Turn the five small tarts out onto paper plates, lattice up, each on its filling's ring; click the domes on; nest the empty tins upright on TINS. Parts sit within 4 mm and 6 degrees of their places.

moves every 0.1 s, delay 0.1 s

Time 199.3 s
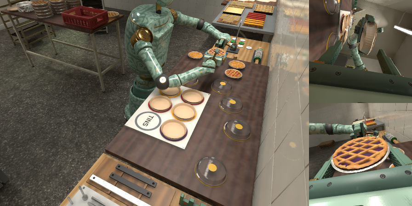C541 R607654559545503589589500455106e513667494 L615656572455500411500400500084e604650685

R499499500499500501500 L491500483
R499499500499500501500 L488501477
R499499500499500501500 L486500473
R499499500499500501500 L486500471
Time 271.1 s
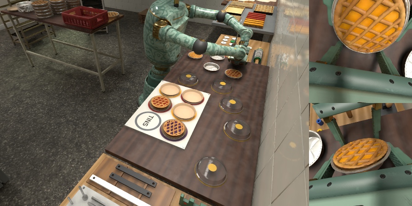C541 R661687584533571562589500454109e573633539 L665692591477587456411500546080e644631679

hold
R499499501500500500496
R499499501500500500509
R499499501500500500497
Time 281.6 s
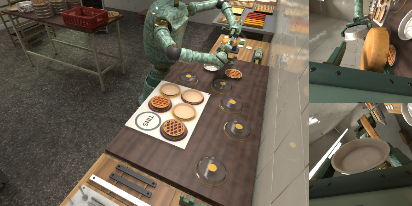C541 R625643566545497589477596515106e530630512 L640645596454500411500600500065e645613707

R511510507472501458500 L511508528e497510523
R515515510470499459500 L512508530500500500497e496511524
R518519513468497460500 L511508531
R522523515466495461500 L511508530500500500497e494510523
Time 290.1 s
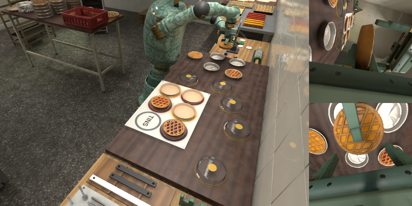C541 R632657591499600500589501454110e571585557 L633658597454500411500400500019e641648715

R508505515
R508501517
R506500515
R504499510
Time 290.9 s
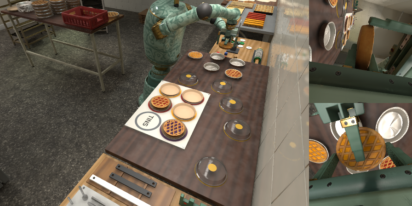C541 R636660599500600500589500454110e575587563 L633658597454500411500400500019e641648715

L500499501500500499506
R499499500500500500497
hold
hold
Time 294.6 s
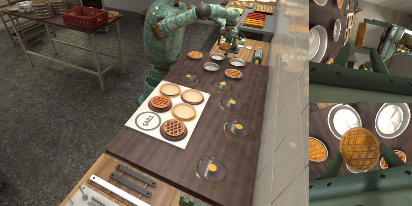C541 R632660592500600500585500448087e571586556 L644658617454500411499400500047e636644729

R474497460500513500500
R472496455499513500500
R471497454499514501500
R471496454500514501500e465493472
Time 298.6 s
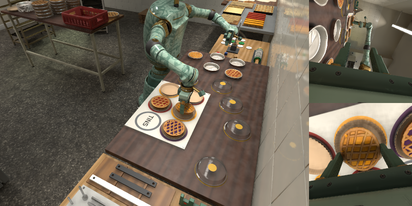C541 R541686453500600501454500411086e500621512 L644658617454500411499400500047e637644729

R499507500
R500502501
R500500501500500500520
hold
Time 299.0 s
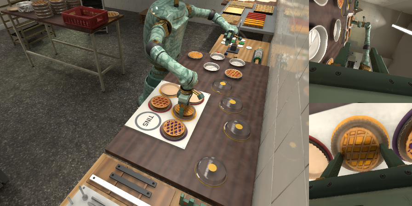C541 R541688453500600501454500411104e500622511 L644658617454500411499400500047e637644729

hold
hold
hold
R500498500
R500495500
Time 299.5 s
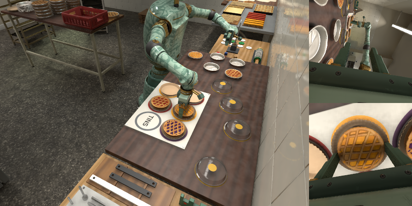C541 R541688453500600501454500411106e500622511 L644658617454500411499400500047e637644729

R499491500
R499489501500500500504
R500486501
R500485501
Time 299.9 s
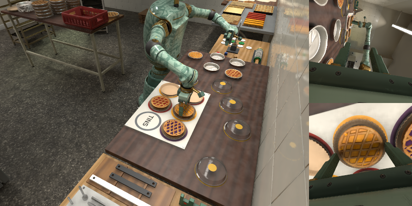C541 R541683453500600500454500411110e499620512 L644658617454500411499400500047e637644729

R499490500
R499497500
hold
hold
hold
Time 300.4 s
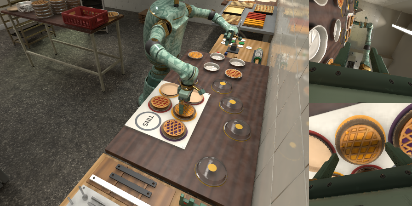C541 R541681453500600500454500411110e499620512 L644658617454500411500400500047e637644729

hold
R502498504500499499500 L498500500500501497533
R505497510500497498500 L497502500500504492500
R511497520501494496500 L495504500501507486500
R517497529502491495500 L493505499501510481500
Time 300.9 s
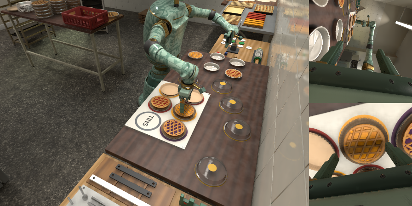C541 R544680458503600501458502409110e496620512 L643660617449506414488401500080e638643728

R522496538502488493500 L491506499502513475500
R526496544502486492500 L491508500502514471500
R527496548503484492500 L491508500502515469500
R528496550504484491500 L492508500502516469500
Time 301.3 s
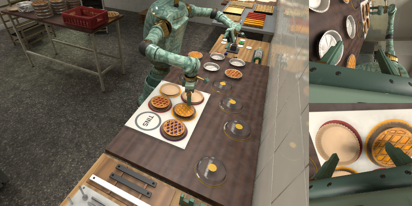C541 R555679476513599505478508403110e489623514 L639663617441531426449414505080e641637723

R529496550504484491500 L493509500503516469500e507478488
R528496550503484491500 L493509499503515469500
R528496550503484491500 L494508500502515469500
R528496550504484491500 L495508500502516469500
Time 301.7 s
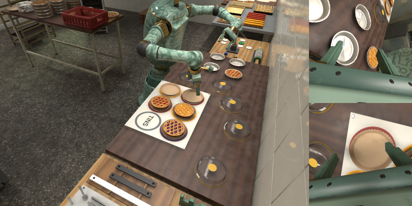C541 R568677497523596514503513401110e487624515 L636667617446560440418446519080e643629719

R529496550504484491500 L496508499503516469500
R529496550504484491500e510494496 L496507499503515470500
R528497551504484491500e513493496 L497505499502513473500
R528498551503484491500e516493496 L498504500501511478500
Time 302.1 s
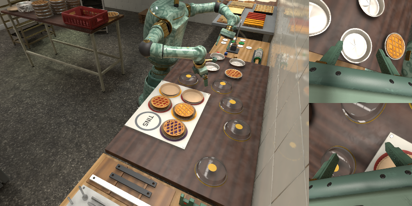C541 R580676518531592525528516405110e492622513 L635670616466581452409485538080e644620715

R528500551503484491500e520494496 L498504500501508484500
R528501551504484491500e524495496 L499502500501505490500
R528502551504485490500e526494496 L499500500500502495500
R528502551504485490500e529496497
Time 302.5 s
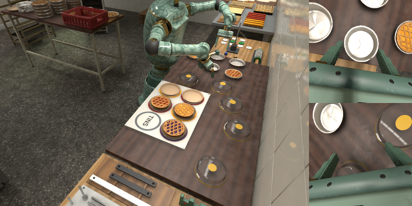C541 R592677539535586536551515415110e502619511 L634672616477586455411500546080e644617713

R528501550503484491500
R527501550503484491500
R527502551503484491500
R527502551504485491500
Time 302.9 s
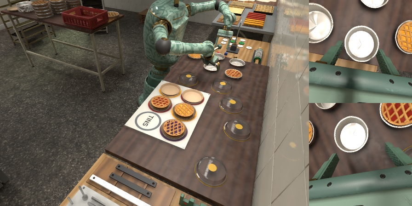C541 R605677561536580548571510431110e518619511 L634672616477586455411500546080e644617713

R526503549504485491500
R524504546503486491500e540506508
R521505540503488492500e537506510
R517505533502490494500
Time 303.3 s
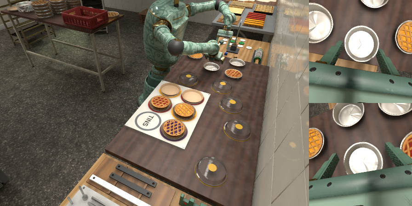C541 R615679580534574559585503447110e535621514 L635672616477586455411500546080e644617713

R512505524502493495500
R508504515501495497500
R504501507501498498500
hold
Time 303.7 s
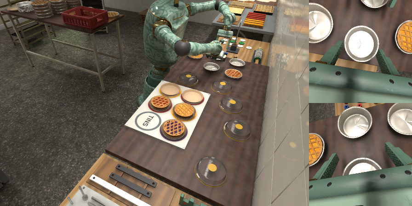C541 R619681587532571563589500454110e541624516 L635672616477586455411500546080e644617713

hold
hold
B499500500
R499500500 B492500500
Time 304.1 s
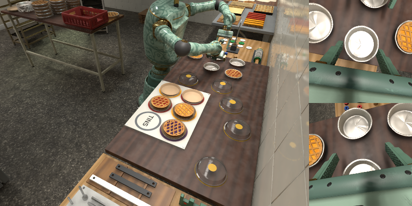C541 R619681587533571563589500454110e541624516 L634672616477586455411500546080e644617713

B479500500
B464501499
B452501499
B444501499
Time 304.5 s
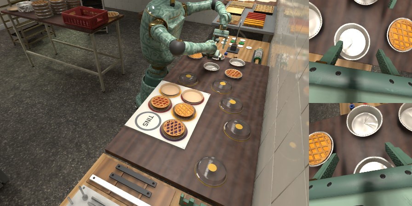C541 R607681593533571563589500454110e528624523 L622672623477586455411500546080e632617720

B442500499
B444501499
B451501499
B462500499
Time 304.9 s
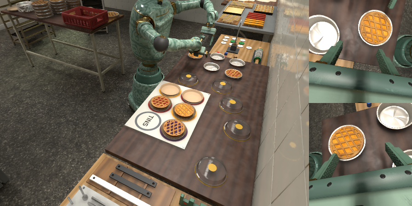C541 R585681605533571562589500453110e507624534 L600671634477586455411500546080e611617731

B476500500
hold
hold
hold
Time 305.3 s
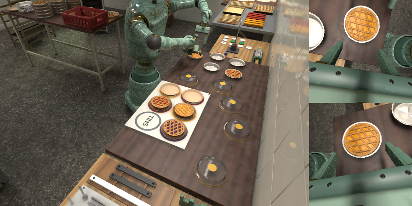C541 R580681608533571562588500453110e501624537 L595672637477586455411500546080e605617734

hold
hold
hold
hold
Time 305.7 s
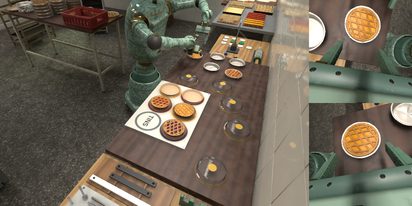C541 R580681607533571563589500453110e501624537 L595672637477586455411500546080e605617734

R500505501 L499506499
R500510502 L497514498
R501517503 L497525496
R502522504 L496532494
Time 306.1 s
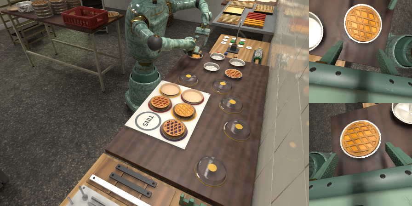C541 R580685608533571562589500454110e503626537 L595678636477586455411500546080e606620732

R503521506 L496531493501500500500
R504517508 L495527493
R504511509 L495520492
R504506510 L495514492
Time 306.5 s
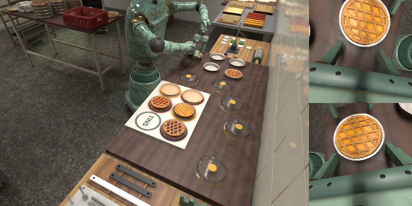C541 R582693611533571563589500454110e507630539 L593690632476587456411499546080e607626727

R503502507500500500500 L496507493
R502502506 L497503496
L499500498
hold
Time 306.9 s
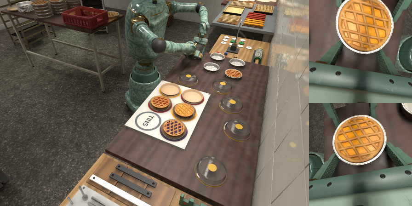C541 R582693613532571563589500454110e508631540 L592692630477587456411500546080e607627725

hold
hold
R502500503
R502498503
R502495504
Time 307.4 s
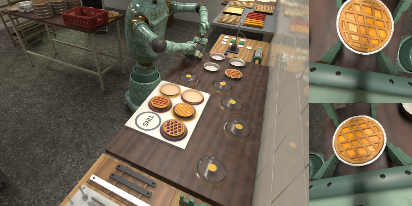C541 R583693614532571563589500454110e509631540 L592692630477587456411500546080e607627725

R501491504
R501489504
R501489505
R502490506
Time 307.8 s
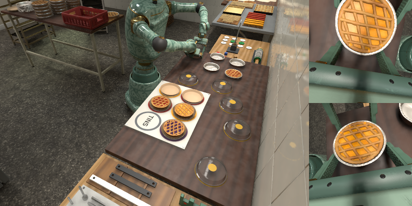C541 R584690615533571562589500454110e510628541 L592692630477587456411500546080e607627725

R503492507
R503493508
R504494509
R504496510
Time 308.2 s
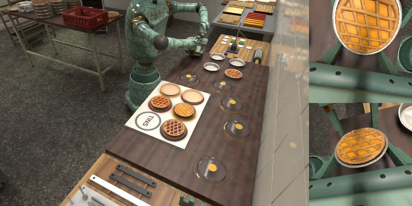C541 R585687618533571562589500454110e512626542 L592692630477587456411499546080e607627725

R504499510
R504501509
R503502509
R502503507
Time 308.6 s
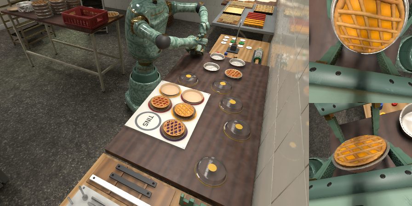C541 R587687622533571562589499454110e515626544 L592692630477587456411499546080e607627725

R501503505
hold
hold
hold
R499500501500499500497
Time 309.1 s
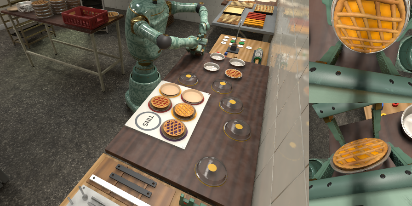C541 R588687623533571562589499453110e516627544 L592692630477587456411500546080e607627725

hold
hold
R499500501500500500496
R499500501500500500509
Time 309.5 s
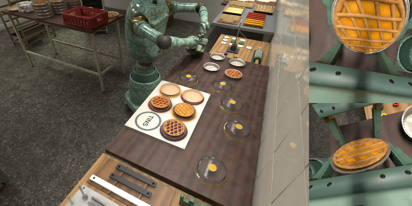C541 R588688623533571563589499454108e516627544 L592692630477587456411500546080e607627725

R499500501500500501497
hold
R500499501500500500500
R500499500500500500496
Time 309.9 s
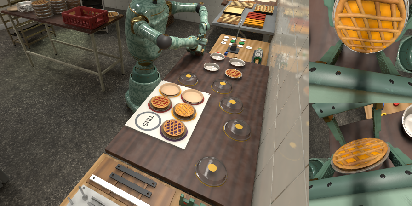C541 R588688623532571563589500454106e516627545 L592692630477587456411500546080e607627725

R500499500500500500509
hold
hold
R499500501500500499504 L501497504
L503493508
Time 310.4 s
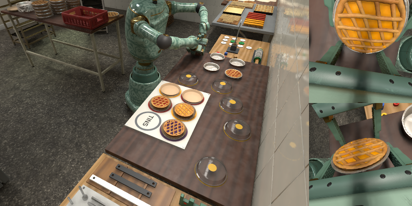C541 R588688623532571563589500454106e516627545 L592692630477587456411500546080e607627726

L506489513500500501500
L508486516500499503505
L509483516499496508500
L510482513499493513500
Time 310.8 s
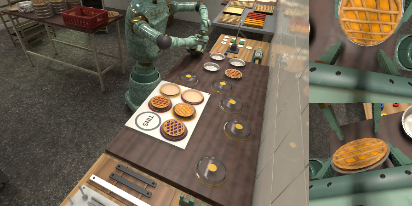C541 R588688623533571563589499454105e516627545 L595687636474586455411497545085e606626733

L508482507499490519500
R500499500500500501506 L506482500499488524500
R499496499 L506483496498487527500
R499492499501500499500 L506483494498486528500
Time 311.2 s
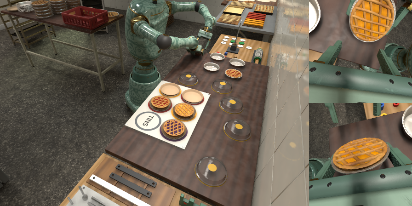C541 R588688623532571563589500454105e516627545 L599679638457574449410469531085e605629736

R501485497503500498500e494497496 L506482493498486528500
R504478495507500496500e490502494 L506482492498486529500
R509470493513500493500 L507482492498485529500
R514465491519500490500 L507482492498485529500
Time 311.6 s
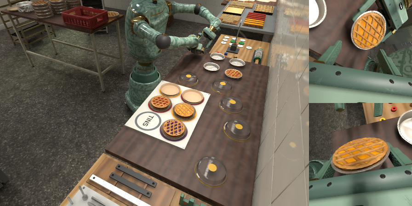C541 R589680621535565568589500454105e512629542 L602671634442551437427433514085e605635736

R519460489525500488500 L508482493498486528500
R522458487528500486500 L509482493498486528500e498510503
R521462487527501486500 L510482493498485529500
R517468489524501488500 L510483493498485528500
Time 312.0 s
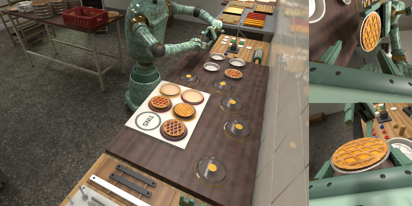C541 R598663617544529585589500454106e507647542 L606663631441524423460408502085e604640737

R512476492518501491500 L509485495498487524500
R508484495511501494500 L508487496498490520500
R504491498506500497500 L506490497499493515500
R501497499502500499500 L503494498499495509500
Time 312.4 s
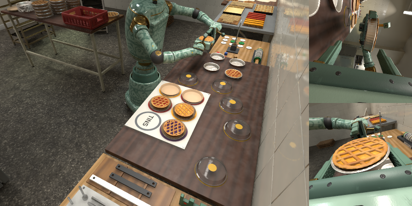C541 R603654614547504588588500453106e507655546 L610657629450503413494400500085e602645740

L501497499499497504500
hold
L499499500500500500500
L499500500
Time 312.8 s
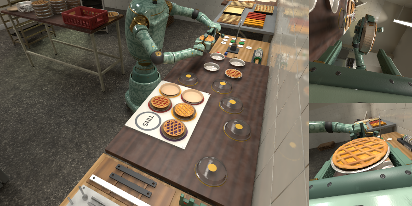C541 R603654614547503588588500453105e507655546 L610656628453500411500400500085e602645740

hold
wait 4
R499499501500500500509 L497500496
R499499501499500500500 L494500490
R499499500498500501500 L490500483
